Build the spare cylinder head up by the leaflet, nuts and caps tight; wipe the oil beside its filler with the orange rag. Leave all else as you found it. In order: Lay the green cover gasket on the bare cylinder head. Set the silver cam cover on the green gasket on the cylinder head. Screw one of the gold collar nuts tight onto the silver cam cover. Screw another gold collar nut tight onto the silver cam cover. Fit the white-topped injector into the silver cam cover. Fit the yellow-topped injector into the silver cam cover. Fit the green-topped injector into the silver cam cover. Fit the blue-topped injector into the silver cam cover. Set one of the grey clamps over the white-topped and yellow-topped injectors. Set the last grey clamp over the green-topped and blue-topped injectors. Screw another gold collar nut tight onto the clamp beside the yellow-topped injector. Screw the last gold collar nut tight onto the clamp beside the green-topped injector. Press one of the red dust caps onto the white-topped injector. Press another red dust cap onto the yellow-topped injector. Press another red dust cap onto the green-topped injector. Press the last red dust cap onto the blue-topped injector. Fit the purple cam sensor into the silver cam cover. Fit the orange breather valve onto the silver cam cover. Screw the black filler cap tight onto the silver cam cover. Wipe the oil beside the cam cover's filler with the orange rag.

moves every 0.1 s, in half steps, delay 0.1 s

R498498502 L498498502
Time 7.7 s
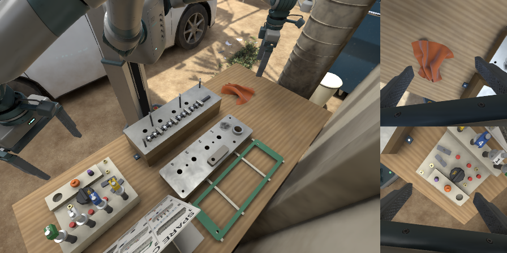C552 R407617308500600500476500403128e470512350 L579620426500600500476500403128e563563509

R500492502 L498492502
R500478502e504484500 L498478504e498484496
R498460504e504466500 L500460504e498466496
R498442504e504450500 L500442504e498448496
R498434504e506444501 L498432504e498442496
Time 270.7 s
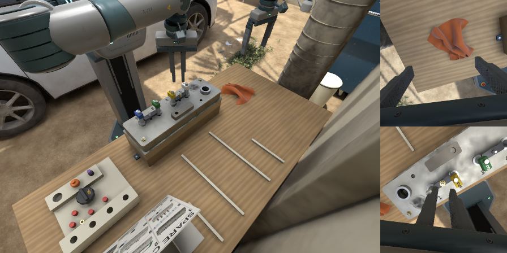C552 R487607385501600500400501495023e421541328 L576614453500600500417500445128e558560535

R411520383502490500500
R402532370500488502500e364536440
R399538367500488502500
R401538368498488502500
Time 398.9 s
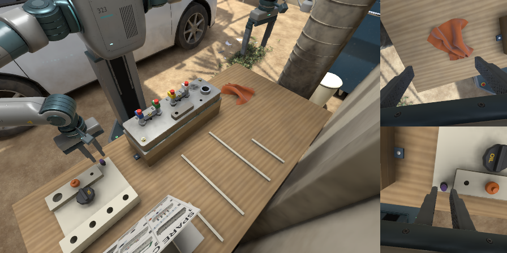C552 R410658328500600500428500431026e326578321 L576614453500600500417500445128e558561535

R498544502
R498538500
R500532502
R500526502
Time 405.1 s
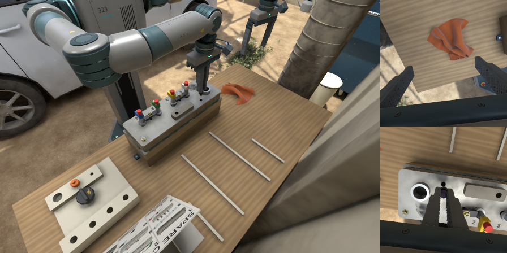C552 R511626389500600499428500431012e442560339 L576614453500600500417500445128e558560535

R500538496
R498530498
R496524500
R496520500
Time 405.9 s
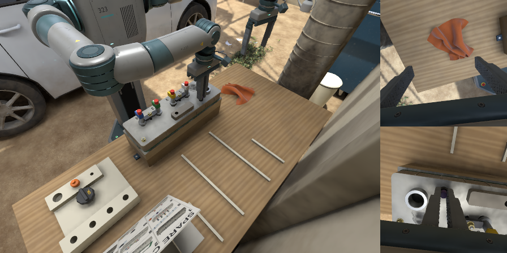C552 R512633388501600500428500431012e442565338 L576614453500600500417500445128e558560535

R496504500
R496508500
R496512500e505502505
R496516500
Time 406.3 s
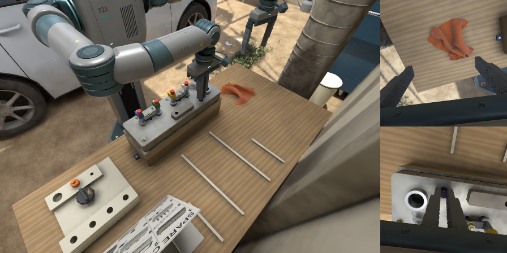C552 R512634388501600500428500431012e442565339 L576614453500600500417500445128e558560535

R496520500
R496524498
R496524498
hold
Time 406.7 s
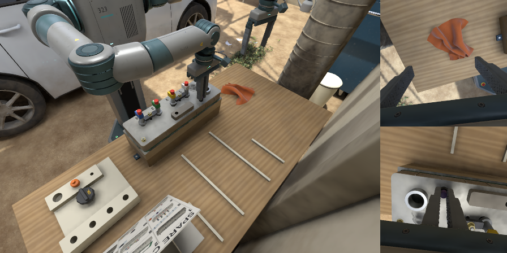C552 R512634388501600499428500431012e442565339 L576614453500600500417500445128e558561535

hold
R496510498
R496498498
R496494498
hold
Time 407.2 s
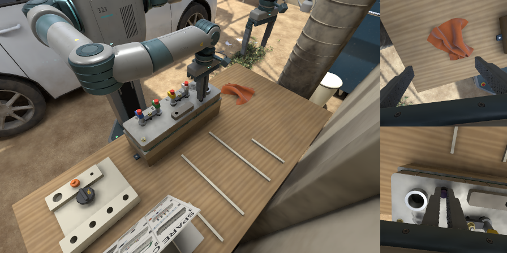C552 R512634388501600500428500431012e442565339 L576615453500600500417500445128e558561535

hold
hold
hold
hold
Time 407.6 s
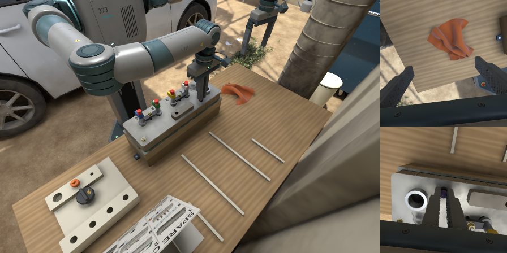C552 R512634388501600500428500431012e442565339 L576614453500600500417500445128e558561535

R496498500
R496498500500500500500
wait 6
R496498500500500500513
hold
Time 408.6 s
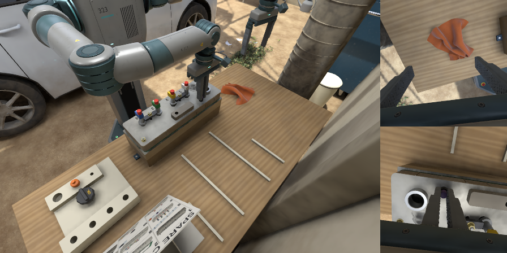C552 R512634388501600500428500431025e442565338 L576614453500600500417500445128e558561535

hold
R498476502
R498440500
R496404500
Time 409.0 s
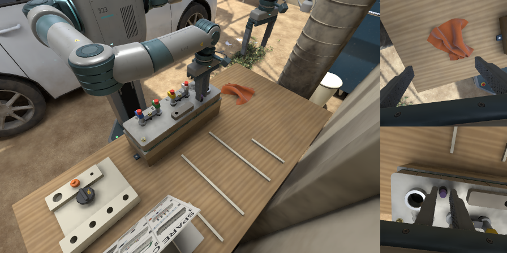C552 R512631388501600500428500431025e442563339 L576614453500600500417500445128e558561535

R496386500
R479392490
R457412475
R421442449e433466454
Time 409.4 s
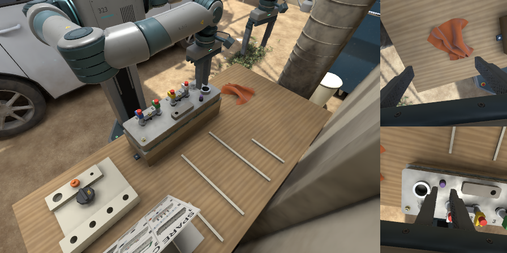C552 R509614387501600500428500431025e439554338 L576614453500600500417500445128e558561535

R389470429
R367490412
R356500407
R354502404500500502500
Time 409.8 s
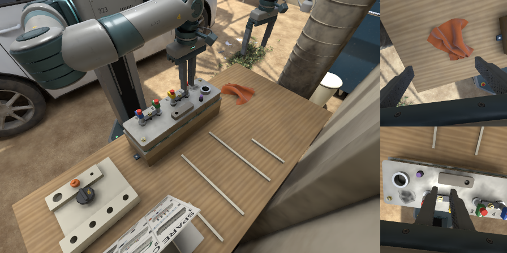C552 R491610374502600500428501431025e421552325 L576614453500600500417500445128e558561535

R354502406
R354502406e341512445
R352504406e332512454
R352504404
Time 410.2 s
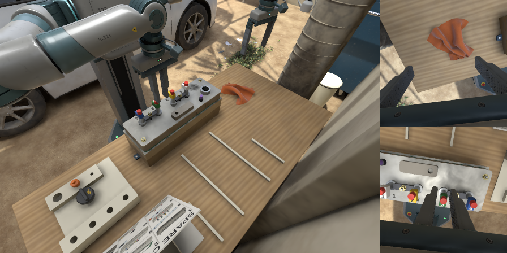C552 R468611358501600499428500431025e395554315 L576614453500600500417500445128e558561535

R352504404
R354502404
R354502406
R354502406
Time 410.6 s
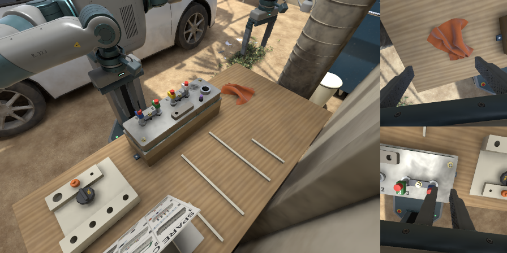C552 R445612342501600500428501431025e366558312 L576614453500600500417500445128e558561535

R354502406
R356502405
R356502407e350516543
R356502407
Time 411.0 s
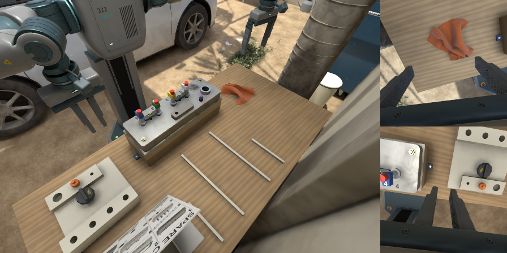C552 R422612326501600500428501430025e338562316 L576614453500600500417500445128e558561535

R356502407
R365510414
R380522422
R406544441
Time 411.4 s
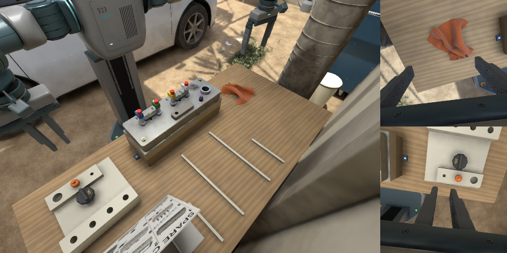C552 R400614311501600500428501431025e317565325 L576614453500600500417500445128e558561535

R434566458
R461590475
R481606488
R492616497
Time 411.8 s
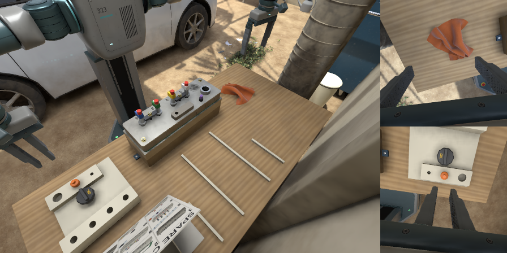C552 R391627305500600500428500431025e310569330 L576614453500600500417500445128e558561535

R498618502
R500620502
R500620502
R500596502
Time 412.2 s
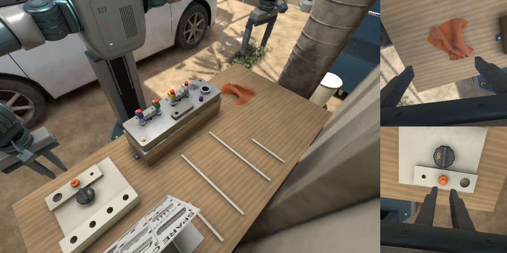C552 R391647305500600499428500431025e310572330 L576614453500600500417500445128e558561535

R498558502
hold
hold
hold
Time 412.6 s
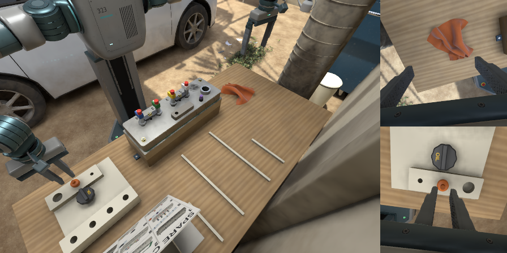C552 R391654305500600499428500431025e310574330 L576614453500600500417500445128e558561535

R500498502
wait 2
R502498502
R504498502
hold
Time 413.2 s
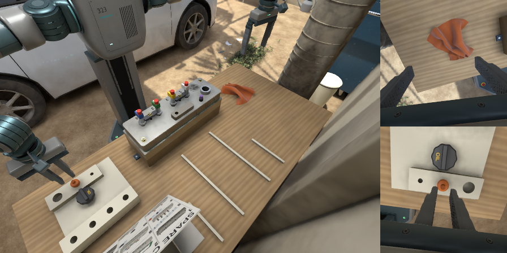C552 R391654305500600499428500431025e310574330 L576614453500600500417500445128e558561535

hold
hold
R498502502
R498518502e507500495
R498538502502500500500e509500493
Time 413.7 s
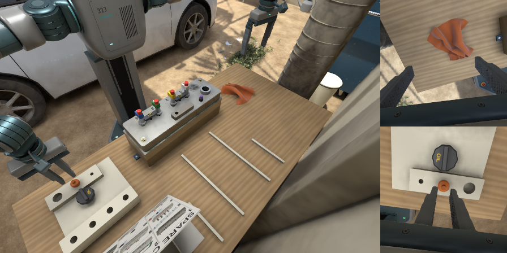C552 R392654305500600499428500431025e311574329 L576614453500600500417500445128e558561535

R500544502
R500540502
R500532502
R498528502
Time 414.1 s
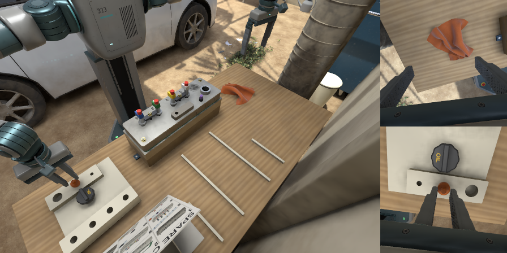C552 R392661305500600500428500431025e312575328 L576614453500600500417500445128e558561535

hold
hold
hold
R500500502500500500475
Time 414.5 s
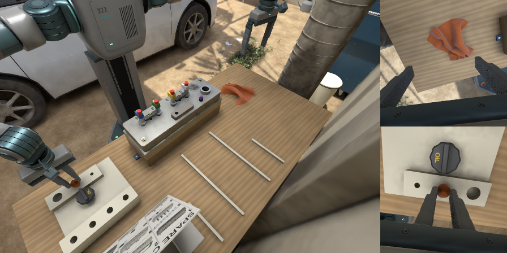C552 R391664305500600500428500431025e312575328 L576614453500600500417500445128e558561535

hold
hold
hold
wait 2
R500464502
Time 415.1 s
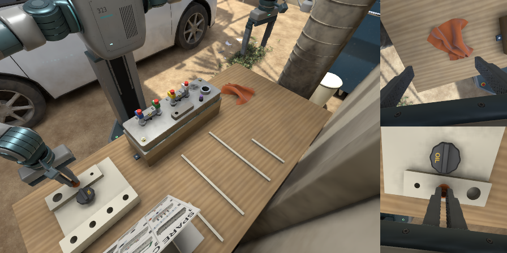C552 R391664305500600500428500431010e312575328 L576614453500600500417500445128e558561535

R500430502
R500396500
R498382502
R500378502
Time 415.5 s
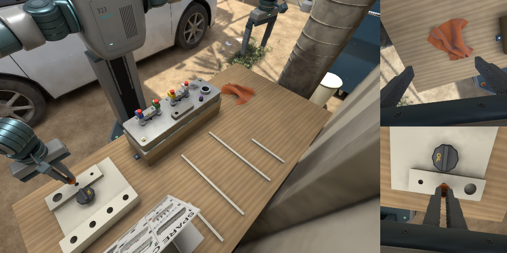C552 R392651305500600500428500431010e310573329 L576614453500600500417500445128e558561535

R507380507
R536392522
R568406542
R599420564e586480450
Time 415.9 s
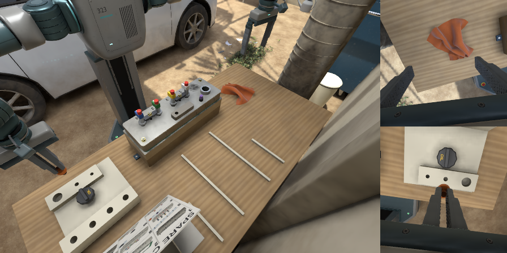C552 R396633308500600500428500431010e313570328 L576614453500600500417500445128e558561535

R620430576e605472442
R629434584e624468440
R633436586
R633436586
